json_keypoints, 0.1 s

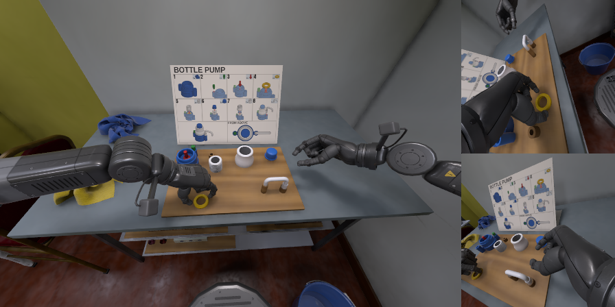R 467 -226 114, 0 82 -57, 100 1 0, 13, tips 15 27 124, 15 67 126, 7 44 74, -10 40 66, -21 39 60. L 390 70 35, 0 -1 -100, -31 95 -1, 30, tips 15 -16 124, 15 -77 124, 6 -44 69, -10 -40 61, -21 -40 56. Base. Head -3 37. Camera 150 -5 463, 70 -4 -71, -5 -100 1
{"right": {"points": [467.3, -324.6, 183.1, 450.4, -226.2, 114.5, 483.2, -226.0, 114.5], "thumb": [15.2, 27.4, 124.1], "index": [15.2, 66.6, 125.5], "middle": [6.6, 43.8, 74.3], "ring": [-9.8, 39.9, 66.4], "little": [-21.5, 39.5, 59.6]}, "left": {"points": [389.5, 70.7, 155.5, 382.0, 93.2, 35.2, 397.3, 46.0, 35.7], "thumb": [15.2, -16.1, 123.9], "index": [15.2, -77.4, 123.7], "middle": [6.2, -43.8, 69.2], "ring": [-9.8, -40.0, 61.4], "little": [-20.9, -39.6, 55.5]}, "base": [0.0, 0.0, 0.000], "head": [-0.047, 0.652]}

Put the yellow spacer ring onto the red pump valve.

{"right": {"points": [467.1, -324.7, 183.2, 450.4, -226.3, 114.6, 482.8, -226.1, 114.6], "thumb": [15.0, 27.0, 124.1], "index": [15.2, 66.7, 125.0], "middle": [6.6, 44.0, 74.4], "ring": [-9.9, 40.1, 65.8], "little": [-21.2, 39.5, 59.1]}, "left": {"points": [390.3, 70.0, 149.5, 381.2, 97.5, 29.3, 399.8, 40.2, 29.8], "thumb": [15.2, -9.1, 116.9], "index": [15.2, -83.8, 115.7], "middle": [6.2, -43.8, 74.2], "ring": [-9.9, -40.1, 66.3], "little": [-20.9, -38.8, 59.4]}, "head": [-0.049, 0.651]}
